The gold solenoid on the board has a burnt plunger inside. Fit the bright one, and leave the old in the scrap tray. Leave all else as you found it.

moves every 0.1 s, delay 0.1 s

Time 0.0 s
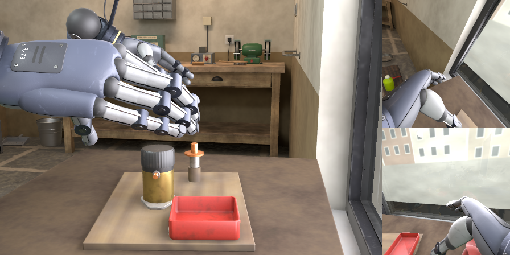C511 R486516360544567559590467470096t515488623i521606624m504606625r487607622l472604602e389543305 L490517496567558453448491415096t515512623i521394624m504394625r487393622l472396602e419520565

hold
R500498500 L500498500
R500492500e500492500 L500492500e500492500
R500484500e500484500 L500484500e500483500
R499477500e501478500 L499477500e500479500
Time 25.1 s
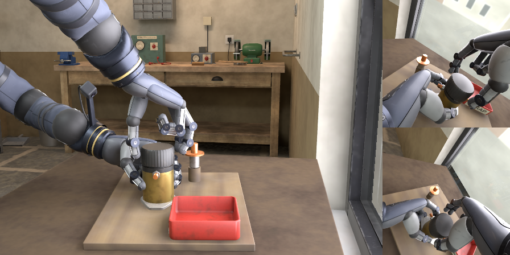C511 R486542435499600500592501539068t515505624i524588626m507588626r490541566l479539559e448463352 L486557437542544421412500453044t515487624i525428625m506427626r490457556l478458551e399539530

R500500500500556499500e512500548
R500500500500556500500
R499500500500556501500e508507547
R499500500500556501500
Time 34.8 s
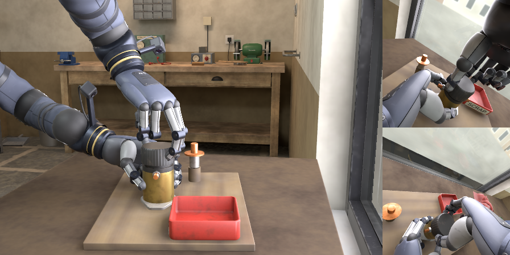C511 R486543436500600500581500442050t517514624i524578625m506580625r490540562l479539556e454465376 L486557437542544421412500453044t516487624i524428625m506427626r490457556l478458551e399539530

R501500499500444500500t498522496r500500497l500500498e489497451
R500500499500444499500l500500498
R500500499500446499500t498522496m500492498r500501497l500500498e487503459
R501500499500454499500e488499469
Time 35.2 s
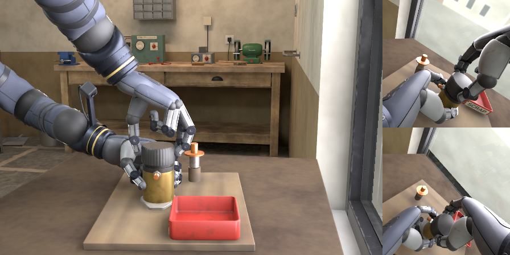C511 R486542436500600500598501520050t517513624i524577625m506579625r490540559l479540553e450463357 L486557437542544421412500453044t516487624i523428625m507427626r490457556l478458551e400540530

R501501499501462500500e491492484
R501501499500466500500r500501499l500501499
R502500499500469500500
R502500499500471500500e499515489
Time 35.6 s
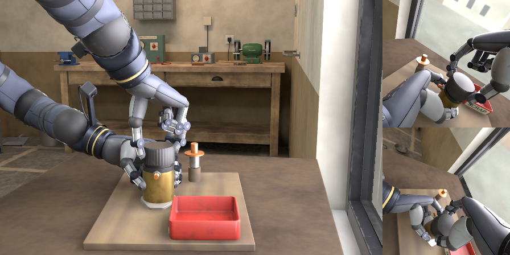C511 R485542436500600499568501573050t517513624i524577625m506579625r490541557l479540552e446461348 L486557437542544421412500453044t516487624i523428625m507427626r490457556l478458551e399539530

R502500499501472500500r499501499l500501499e502531487
R502500499501472500500e503539488
R502501499500469500500e504544493
R501501500500464500500
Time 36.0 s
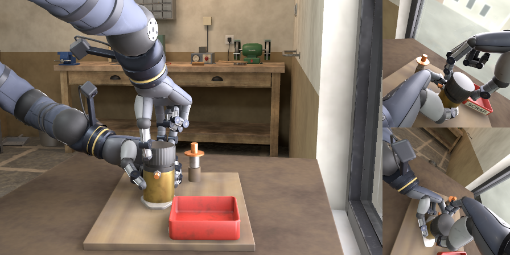C511 R485542436500600500533500595050t517514624i524577625m506579625r490542556l478542551e447471344 L486557437542544421412500453044t516486624i523428625m507427626r490457556l478458551e400539530

R502501499501459500500
R502501500501453500500
R501501500500448500500t497521496e515514538
R501500500500445500500
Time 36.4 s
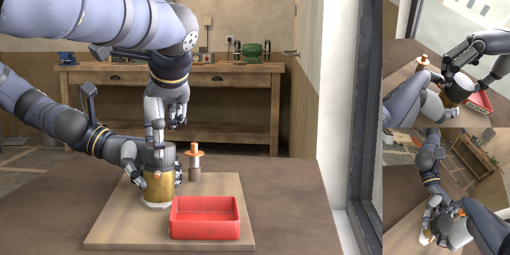C511 R485542436500600500473500596050t517514624i524578626m506580625r490542556l478542551e450485349 L486557437542544421412500453044t516486624i523427625m507427626r490457556l478458551e399539530

R501500501500444500500
R501499501500444500500e512500560 Lt500466491m499518494
R500499501499444500500
R500498502499444499500
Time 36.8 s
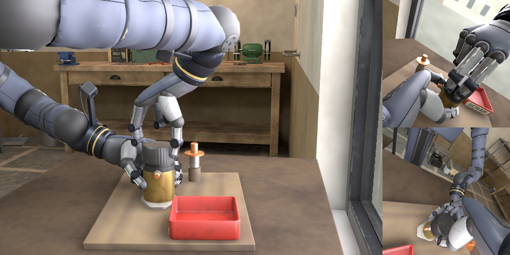C511 R486542435500600501411500546050t516514624i524578626m506580625r490542556l478542551e456487371 L486557437542544421412500453044t516486624i523428625m507427626r490457556l478458551e399539530

R500498502499445500500e499493549
R500497501500454500500
R500497501500467500500e498488522
R499498501499482500500t501520497m500489498
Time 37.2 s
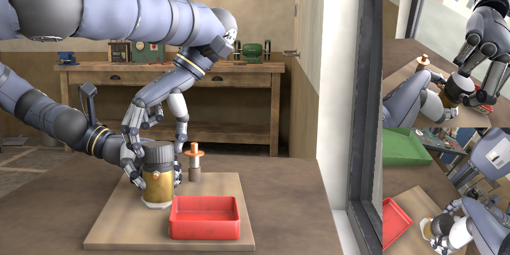C511 R486542435500600501404500472050t514515624i524578626m506580625r490542556l478542551e456485390 L486557437542544421412500453044t515486624i523428625m506427626r490457556l478458551e399540530

hold
R500500500500499500500
Rt504520497
hold
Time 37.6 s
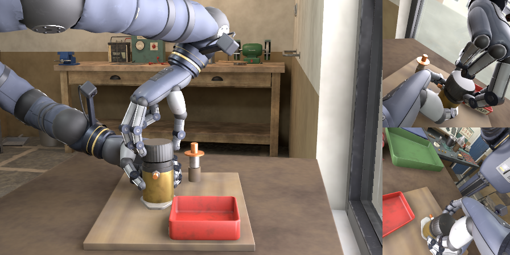C511 R486541435500600500410500457050t513514624i524578626m506580625r490542556l478542551e456483393 L486557437542544421412500453044t515486624i523428625m506427626r490457556l478458551e399539530

hold
R499496500500503500500
R499492500500506500500
R500488499500511500500
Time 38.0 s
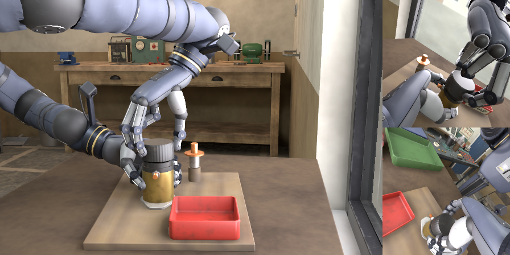C511 R486541436500600500409500458050t515514624i524578626m506580625r490542556l478542551e456483393 L486557437542544421412500453044t515486624i523428625m506427626r490457556l478458551e399539530

R500485498500514500500
R499485496500516500500
R498487495500517500500
R497492491500518500500e501494477
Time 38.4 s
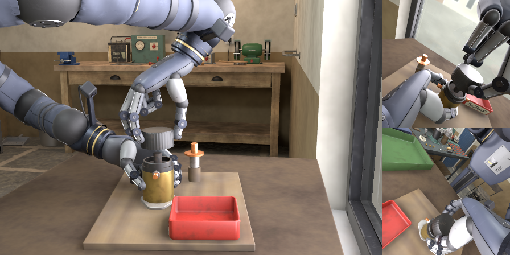C511 R485535435500600500403500476050t515514624i524578626m506580625r490542556l478542551e456481388 L486557437542544421412500453044t515486624i523428625m506427626r490457556l478458551e399539530

R496497488500518500500
R495502484500518500500
R494504483501518500500
R494506482501518500500
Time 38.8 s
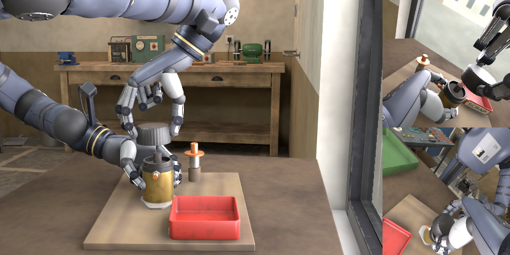C511 R484533430500600500400500503050t515514624i524578626m506580625r490542556l478542551e457480377 L486557437542544421412500453044t515486624i523428625m506427626r490457556l478458551e399539530

R494506482500517501500
R494507482500517501500e492501466
R494507482500518500500e491499466
R494507481500518500500
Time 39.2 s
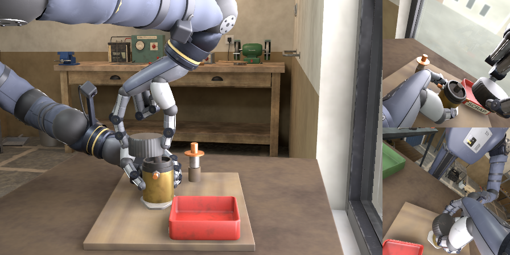C511 R481536422500600500404500529050t515514624i524578626m506580625r490542556l478542551e454481362 L486557437542544421412500453044t515486624i523428625m506427626r490457556l478458551e399539530

R494507482500517500500
R494509483501517500500
R495511484501518500500
R495514484500518500500 Lt503466491i499515496
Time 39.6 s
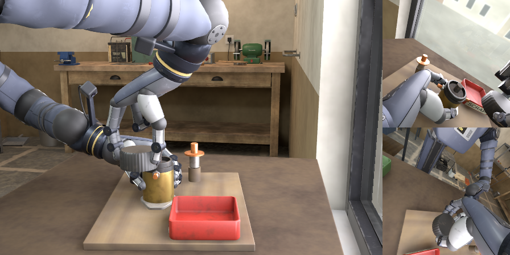C511 R479540414500600500416500554050t515514624i524578626m506580625r490542556l478542551e450482347 L486557437542544421412500453044t515486624i523428625m506427626r490457556l478458551e399539530

R495517486500517500500
R496523489500517500500e488505479
R497527491500517500500
R498529495500514500500
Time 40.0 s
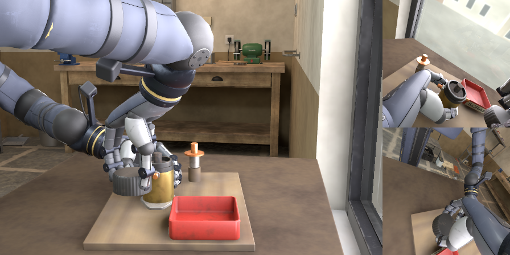C511 R477548408500600500433500574050t515514624i524578626m506580625r490542556l478542551e444485337 L486557437542544421412500453044t515486624i524428625m506427626r490457556l478458551e399539530

R499529498500511500500t503521497
R500521500500508500500
R500513501500505500500
hold
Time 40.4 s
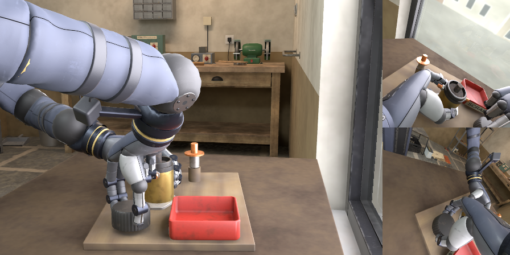C511 R477559407500600500447500585050t516514624i524578626m506580625r490542556l478542551e441490333 L486557437542544421412500453044t515487624i524428625m506427626r490457556l478458551e399539530

R500501500
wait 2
Rt500512499i499494499m500495499
R499500500t500501500i500499500m500499500
R499499500t500499500i500501500m500501500
R500497500t500498500i500503500m500503500
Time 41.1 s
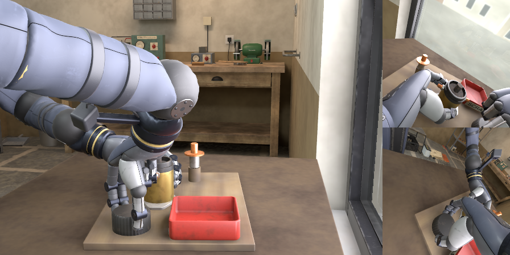C511 R477560407500600500449500586052t517512625i524578625m506580625r490542556l478542551e441490333 L486557437542544421412500453044t515487624i524428625m506427626r490457556l478458551e399539530

R500490500t500497500i500504500m500504500
R500483500500502500500t500494500i500508500m500507500r500499502l500499501
R500479500500507500500t499490500i500511500m500509500r500500504l500498504e495488492
R499479500500512500500t499492500r500499503l501497504e492488490
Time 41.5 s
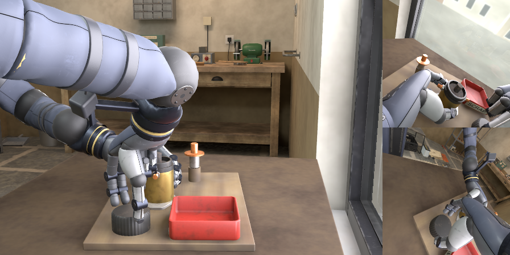C511 R477555407500600500451500587062t517508625i524584626m506586625r490542557l478541551e441489332 L486557437542544421412500453044t515487624i524428625m506427626r490457556l478458551e399539530

R499481500500514500500t499496500r500499506l501499505e490490487
R500484500500515500500t499499500e490490489
R500487500500513500500r500499505l500500502
R500490500500509500500l500500502
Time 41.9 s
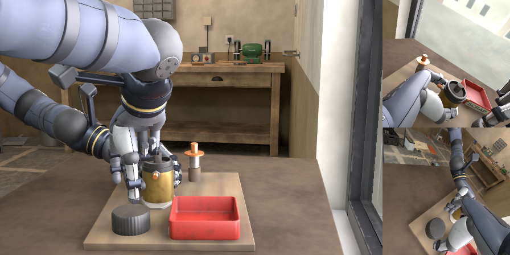C511 R477548407500600500470500595074t515502625i524591626m506591625r490541563l478540557e437484328 L486557437542544421412500453044t515487624i524428625m506427626r490457556l478458551e399539530

R500494500501505500500r500500502
Rl501500502
R499500500500500500500r500500501
hold
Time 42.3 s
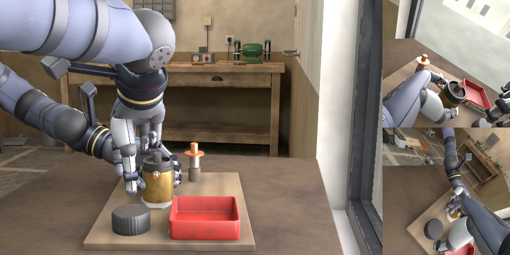C511 R477546407500600501477499597075t515502625i524591626m506591625r490541566l479539559e435483326 L486557437542544421412500453044t515487624i524428625m506427626r490457556l478458551e399540530

Rl500500501
Rt500499500i499502500m500495499
Rt500494500i496507500m499474490
Rt500489499i494511499m499459473
Rt500488499i494510499m500461457
Rt500491498i495507498m502477464 Lt504466491i499515497
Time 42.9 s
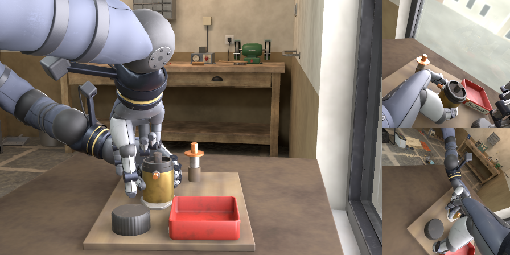C511 R477546407500600500476500597071t515496625i520598625m504566615r490540566l478539560e435483326 L486557437542544421412500453044t515487624i524428625m506427626r490457556l478458551e399540530

Rt500496499
Rm500498493
Rm500499494
Rm500500495
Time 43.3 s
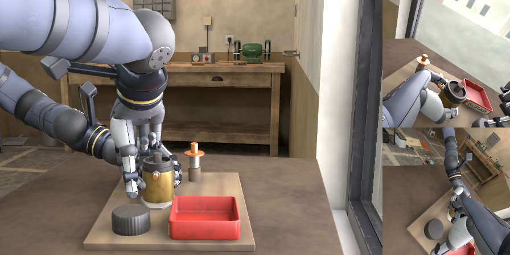C511 R477546407500600500476500597070t515488623i516601625m506543579r490540566l478539560e435483326 L486557437542544421412500453044t515487624i524428626m507427626r490457556l478458551e399540530

hold
hold
R501495503501506501500t500513501i499493500
R503490506502513503500t500516501i499489500
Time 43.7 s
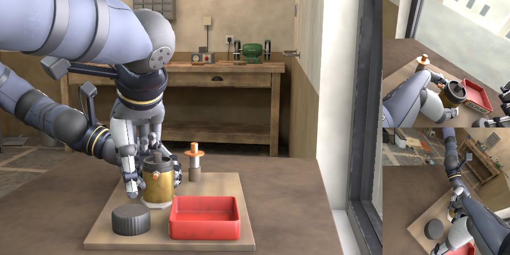C511 R477546407500600500476500597070t515488623i516601625m506543574r490540566l478539560e435483326 L486557437542544421412500453044t515487624i524428626m507427626r490457556l478458551e399540530

R504485509504519505500t500515501
R504483512505523506500t500512500i500490500
R505484513506526506500t500513500i501488500e494493494
R505486513506528507500t500513500i501488500e494489495
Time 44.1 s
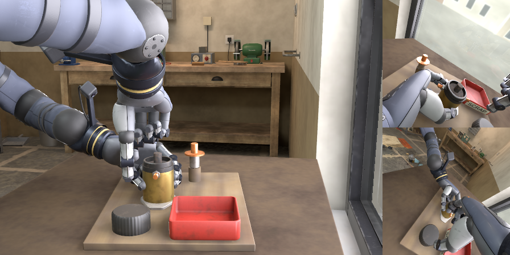C511 R478540411494600506503494600047t515505624i515589625m506543574r490540566l478539560e434482324 L486557437542544421412500453044t515487624i524428626m507427626r490457556l478458551e399540530

R504488514506528507500t500511500i500489500
R504491514506528507500t500510500i500488500
R505493514507528507500t500508500i500488500
R504495513507528507500t500509500i500494500
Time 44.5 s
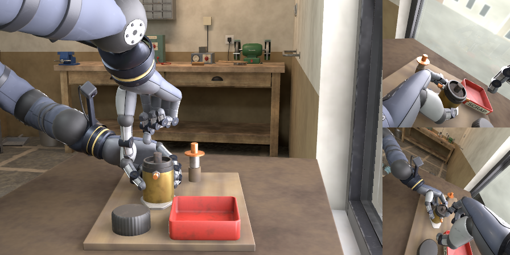C511 R480535418489598519544488589025t515519624i515575626m506543574r490540566l478539560e432477322 L486557437542544421412500453044t516487624i524428626m507427626r490457556l478458551e399540530

R503496513506527507500t500503500i500495500
R503497513505526507500t500503500e503491504
R503499513505526507500t500502499i500495499e505505504
R503501513506527507500t500501500i500499500e507514505
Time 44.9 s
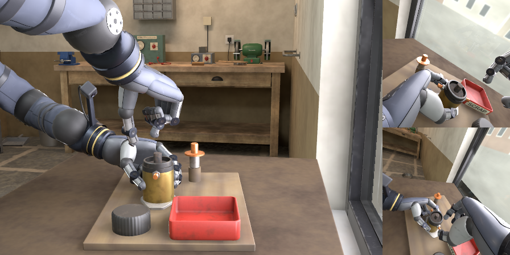C511 R482533424489594532576487564014t515526625i515567626m506543574r490540566l478539560e432473324 L486557437542544421412500453044t516487624i524428626m507427626r490457556l478458551e399540530

R505501513506529507500t500503499i500496499e510514508
R505501514507529507500t501508498i501492498m500500498r500500498l501500498
R504506515507528507500t500501500i500501500m500500499r500500499l501500500
R504511514506527507500i499503501m500500501r500500501
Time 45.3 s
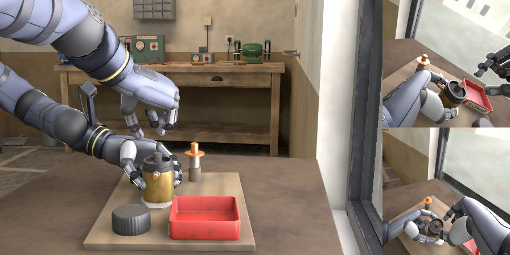C511 R484534430495590543596493527009t515529624i516562625m506543574r490540566l479539559e436478327 L486557437542544421412500453044t515487624i524428626m507427626r490457556l478458551e399539530

R503517511504521505500m500500501r500500501l500500501
R501523506503513503500m500500501
R500521502e505510508
R500514500
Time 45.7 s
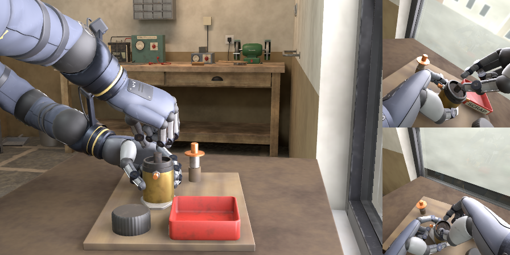C511 R485541435502587550600499496011t515529624i515565626m506543574r490540566l479539559e442485334 L486557437542544421412500453044t516487624i524428626m507427626r490457556l478458551e399540530

R499506500500500500500
R499502500
hold
hold
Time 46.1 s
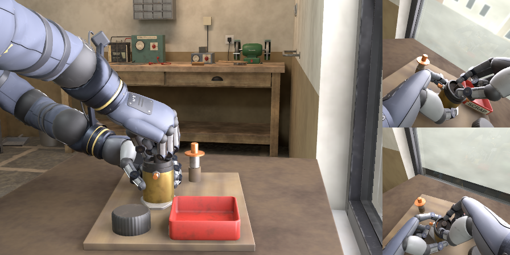C511 R485544435503586550600500495010t516529624i515565626m506543574r490540566l479539559e442486335 L486557437542544421412500453044t515487624i524428626m507427626r490457556l478458551e399540530

Rt500504501i501494500
R500499500
Ri501493499
Rt499506500i500493500
Rt499506500i500497500
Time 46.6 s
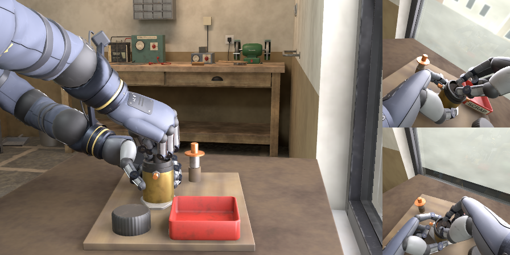C511 R485544435502587550600500495004t516532625i516560626m506543574r490540566l479539559e442486335 L486557437542544421412500453044t515487624i524428626m507427626r490457556l478458551e399540530

Rt500505498i500496498
Rt501508496i502492496m500500497r500500497l500500498
Rt501509496i502491496l501500497
R500495500t501510497i502490497m500500497r500500497
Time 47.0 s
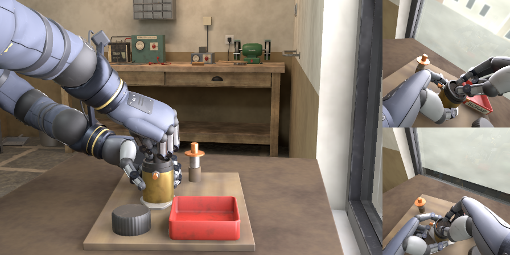C511 R485544435503587550600500495002t515534625i516558625m506544574r490540566l479539559e442486335 L486557437542544421412500453044t515487624i524428626m507427626r490457556l478458551e399540530

R500487500m500500497r500500497l501501497
R499476500m500500497r500500497
R499466500m500500497l500500498
R501456498499500500500i501490497m500500497r500500497l500500498e496476496
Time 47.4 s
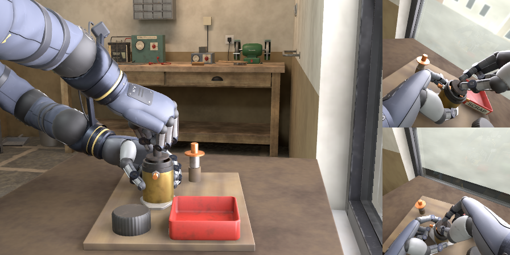C511 R485539435503586550600500495001t515535624i516558625m506544570r490540562l479540555e442484334 L486557437542544421412500453044t515487624i524428626m507427626r490457556l478458551e399540530

R505454493497500500500t502510497m500500497l500500498e495472497
R514470479492500500500m500500497r500501497l500501498
R524491465488500501500
R529505458486500501500m500500497r500501498l500501498
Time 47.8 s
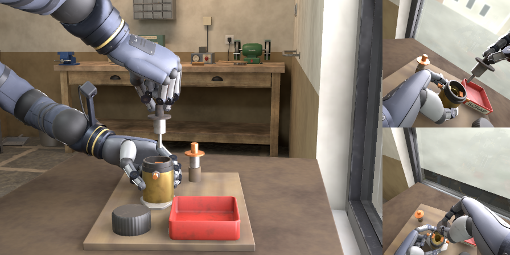C511 R488523431503589545600499495002t515535624i516558626m506544566r490540559l479540553e440474332 L486557437542544421412500453044t515487624i524428626m507427626r490457556l478458551e399539530

R528511458485500501500 Lt505466491
R525520462486500501500e498500498
R521527468488500500500m500501499r500501499e500501500
R515527479492500500500e502507501
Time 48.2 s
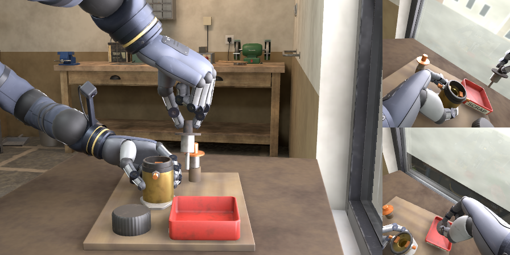C511 R500528412501597526600500495002t515535624i516558626m506544564r490541557l478541551e437474329 L486557437542544421412500453044t516487624i524428626m507427626r490457556l478458551e399540530

R508524488495500500500e502507501
R503514495r499502499e501506500
R501504499e501502501
hold
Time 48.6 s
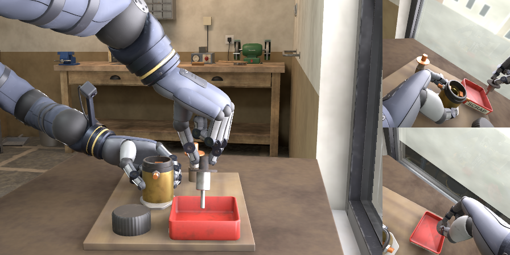C511 R505538405501598517600500495002t515535624i516558626m506545563r490542556l478541551e438476329 L486557437542544421412500453044t517487624i524428626m507427626r490457556l478458551e399540530

hold
hold
R499499500
R499503500
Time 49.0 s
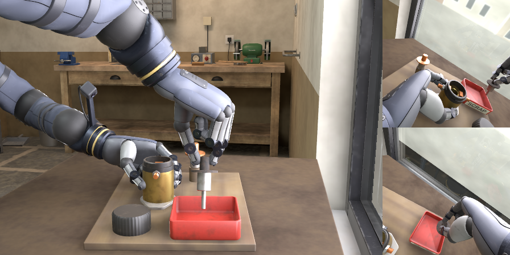C511 R505538405501598517600500495002t515535624i516558626m506545563r490543556l478541551e438476329 L486557437542544421412500453044t517487624i524428626m507427626r490457556l478458551e399540530

R500510501
R500517501
R500519502
R500516505
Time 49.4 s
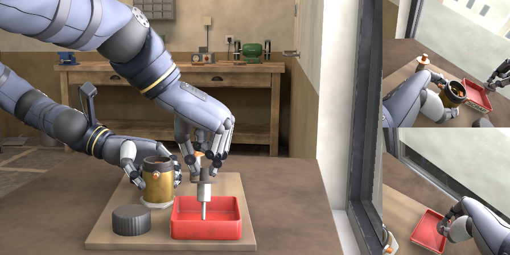C511 R505543406501598517600500495002t515535624i516558626m506545563r490543556l478541551e439478330 L486557437542544421412500453044t517487624i524428626m507427626r490457556l478458551e399540530

R500512510
R500510514 Lt503466491
R500510515
R500513513
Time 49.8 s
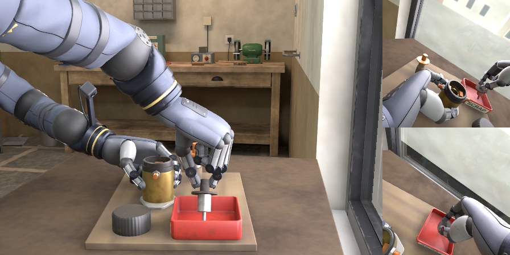C511 R505548410501598517600500495002t516535624i516558626m506545563r490543556l478541551e441481333 L486557437542544421412500453044t516487624i524428626m507427626r490457556l478458551e399540530

R500515512e508503512
R501514511
R501513509
R500510506
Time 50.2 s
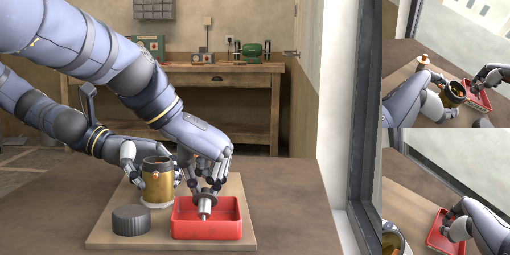C511 R505555415501599517600500495001t516535624i516557626m506545563r490543556l478541551e445483338 L486557437542544421412500453044t516487624i524428626m507427626r490457556l478458551e399540530

R500505502
Rt500506498
R499499500
Rt498497502i499502502m500499511r501497510l501498509
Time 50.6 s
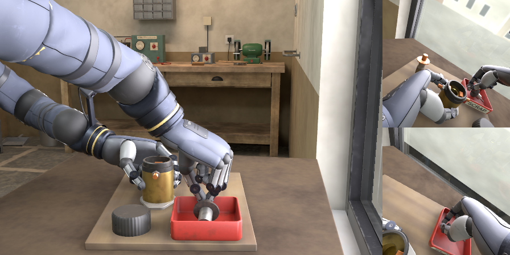C511 R505557416501598517600500495000t516541623i517552624m506545563r490543556l478541551e446484340 L486557437542544421412500453044t516487624i524428626m507427626r490457556l478458551e399540530

Rt499499502i500500502
R500500500t499500501i500498501r500498509
Rt500490500i499511499r500500502l500500502
Rt500482500i498521500r500500501
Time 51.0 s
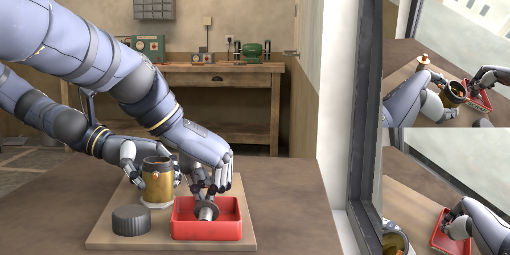C511 R505557416501598517600500495000t515539624i516553626m506544574r490540566l479539560e446484340 L486557437542544421412500453044t516487624i524428626m507427626r490457556l478458551e399540530

R499498500i499519500
R499495500
R500489500501500500500
R500482500502500500500
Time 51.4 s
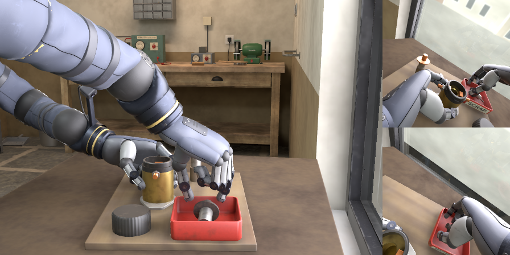C511 R505555416501598517600500495021t515522624i515572626m507544574r490540566l479539559e446484340 L486557437542544421412500453044t516487624i524428626m507427626r490457556l478458551e399540530

R500472500503500500500
R500462501504500500500
R499458507505500499500e496483496
R498459517507500499500e499484501
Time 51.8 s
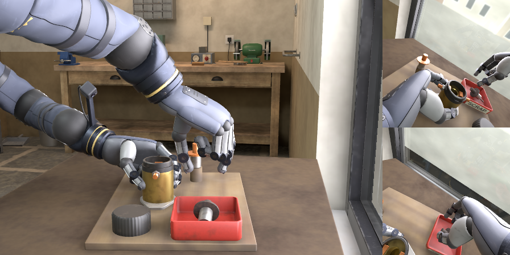C511 R505542417501597523600500495022t515521624i515572626m507544574r490540566l479539559e444480337 L486557437542544421412500453044t516487624i524428626m507427626r490457556l478458551e399540530

R497468529508500500500e505489510
R496481539508500500500e511494520
R497491546508500500500
R497497548508500500500
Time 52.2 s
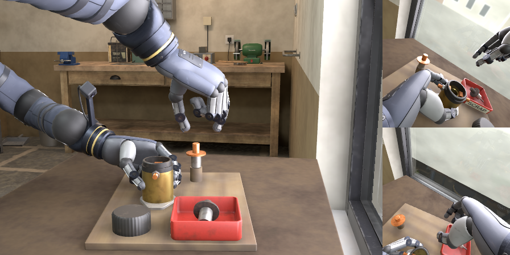C511 R504530431502594533600500495022t515521624i515572626m507544574r490540566l479539559e445475340 L486557437542544421412500453044t516487624i524428626m507427626r490457556l478458551e399540530

R496500548508500499500
R495500547509500499500e513507530
R495505544508500499500e511508528
R496515538507500500500e510514528
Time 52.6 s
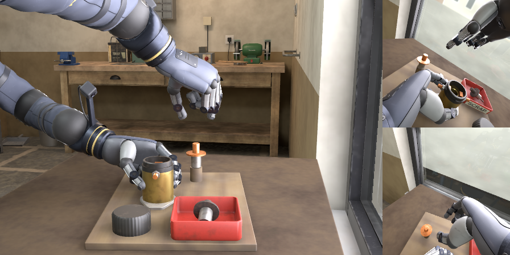C511 R502530452502589545600500495022t515521624i515572626m507544574r490540566l479539559e452477353 L486557437542544421412500453044t516487624i524428626m507427626r490457556l478458551e399540530

R498522528505500500500e507516521
R499523514
R499518504
hold
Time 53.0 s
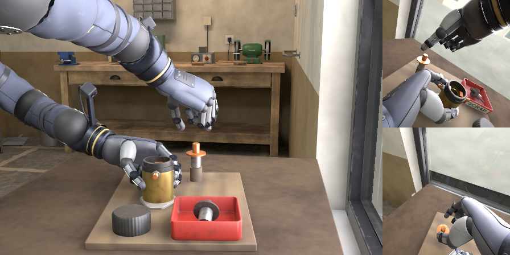C511 R501539462502587550600500495022t515521624i515572626m507544574r490540566l479539559e455483362 L486557437542544421412500453044t516487624i524428626m507427626r490457556l478458551e399540530

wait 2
R500500500
Rt500505500i500494499 Lt502466491
R501503500t500506500i500493499
R501506500t500506500
